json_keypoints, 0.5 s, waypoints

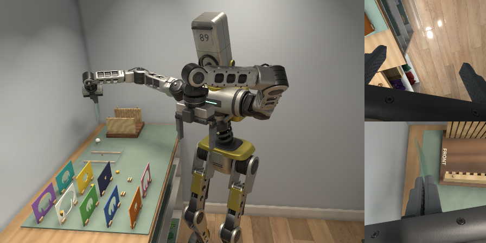R 173 -784 269, -39 -40 -83, -72 69 0, 2. L 499 196 431, 0 0 -100, 0 100 0, 110. Base. Camera 1152 669 860, -71 -57 -41, -61 79 -4
{"right": {"points": [219.3, -735.8, 368.6, 181.0, -791.7, 268.9, 165.1, -776.5, 268.9]}, "left": {"points": [499.4, 196.4, 550.8, 499.4, 261.3, 430.8, 499.6, 131.3, 430.9]}, "base": [0.0, 0.0, 0.000]}

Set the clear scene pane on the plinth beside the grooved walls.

{"right": {"points": [207.9, -753.5, 370.7, 160.5, -802.7, 271.5, 148.2, -786.9, 271.6]}, "left": {"points": [499.7, 196.7, 550.6, 499.6, 261.6, 430.5, 499.8, 131.6, 430.6]}, "base": [-0.1, -0.2, 0.000]}
